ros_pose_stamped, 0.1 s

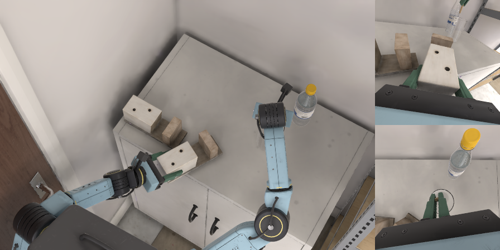R 409 -620 183, 40 -24 -88, -50 -87 1, 7. L 373 -292 51, 27 -87 -41, -95 -30 0, 66. Camera -344 -195 1904, 41 -8 -91, -22 -97 -1
right_pose: {position: {x: 0.4091, y: -0.6204, z: 0.1825}, orientation: {x: 0.938, y: -0.249, z: 0.231, w: 0.069}}
right_gripper: {position: 0.0066}
left_pose: {position: {x: 0.3726, y: -0.2918, z: 0.0512}, orientation: {x: 0.677, y: -0.496, z: 0.437, w: 0.322}}
left_gripper: {position: 0.0659}

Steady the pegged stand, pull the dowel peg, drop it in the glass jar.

right_pose: {position: {x: 0.4046, y: -0.6194, z: 0.1755}, orientation: {x: 0.938, y: -0.250, z: 0.233, w: 0.065}}
right_gripper: {position: 0.0000}
left_pose: {position: {x: 0.3728, y: -0.2918, z: 0.0511}, orientation: {x: 0.678, y: -0.495, z: 0.437, w: 0.323}}
left_gripper: {position: 0.0530}
